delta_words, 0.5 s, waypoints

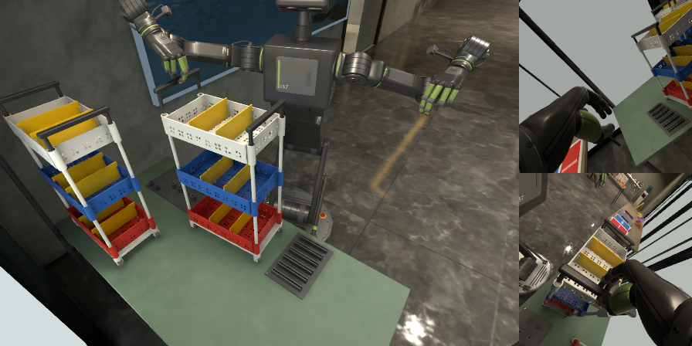R -272 349 898, -1 100 1, 85 1 -53, 12, tips 16 33 124, 24 60 126, 7 60 125, -10 43 56, -22 42 51. L 493 417 774, -28 92 -27, 67 39 64, 16, tips 15 -31 124, 23 -63 125, 7 -62 125, -10 -40 66, -21 -39 60. Base. Camera 1002, -2 64 76, 100 2 0

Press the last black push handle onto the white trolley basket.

R down 2 tipaway 0 close 12t503528489i497486495m498485493r500499500l501499500 L right 0 tipaway 0 open 1t500500500i500499500m500500500r500500500l500500499 B500500500
